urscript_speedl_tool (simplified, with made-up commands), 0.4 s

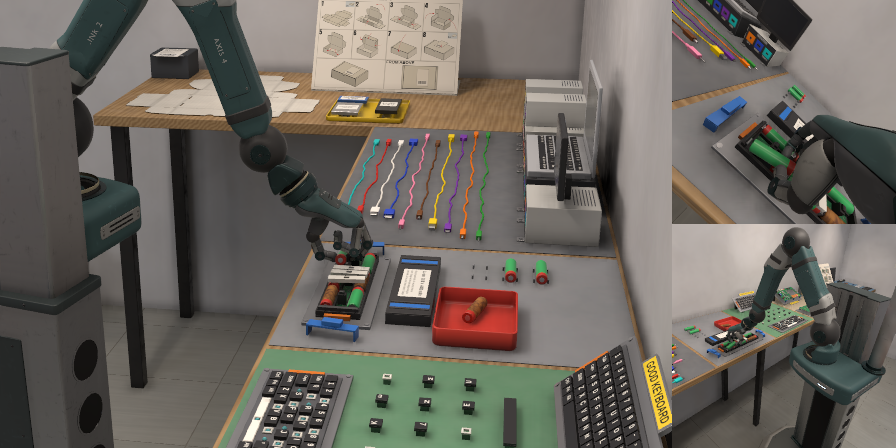R 8 656 1584, 5 100 3, 99 -4 -10, 4, tips 18 33 106, 19 60 108, 6 45 62. Base. Camera 681, 0 35 94, 100 0 0

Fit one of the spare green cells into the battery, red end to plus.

speedl(in_tool([0.009, -0.001, 0.010, 0.00, 0.00, -0.03]), a=5)
rq_move(255)
set_thumb([0.000, 0.000, 0.000])
set_index([0.000, 0.000, 0.000])
set_middle([0.000, 0.000, 0.000])
set_base([0.000, 0.000, 0.000])
